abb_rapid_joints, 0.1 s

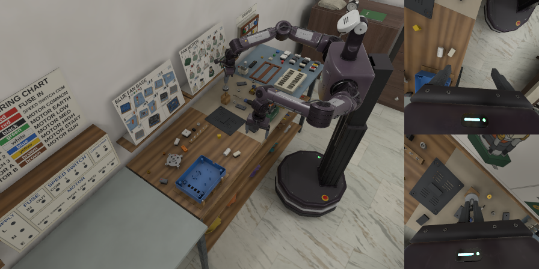R joints 103 17 -123 48 -66 25 111, 691 -210 196, 17 5 -98, 26 -97 0, 8. L joints 126 50 -127 104 -77 19 33, 481 280 237, 0 0 -100, -96 27 0, 96. Torso joints 761. Base. Camera 555 1332 1440, 14 -64 -76, -99 -14 -6
T_ROB_R: MoveAbsJ [103.5,17.0,-123.0,48.3,-65.6,25.4,110.8], vmax, fine, tool0;
T_ROB_R: g_MoveTo 7.7;
T_ROB_L: MoveAbsJ [126.3,50.4,-126.8,104.3,-77.0,19.5,32.9], vmax, fine, tool0;
T_ROB_L: g_MoveTo 95.8;
Set_torso [760.8];
Set_base [0.0,0.0,0.0];

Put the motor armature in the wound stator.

T_ROB_R: MoveAbsJ [108.5,19.6,-122.1,55.3,-68.0,25.2,112.7], vmax, fine, tool0;
T_ROB_R: g_MoveTo 0.3;
T_ROB_L: MoveAbsJ [126.2,50.4,-126.8,104.4,-76.9,19.4,33.0], vmax, fine, tool0;
Set_base [-0.1,0.0,0.0];
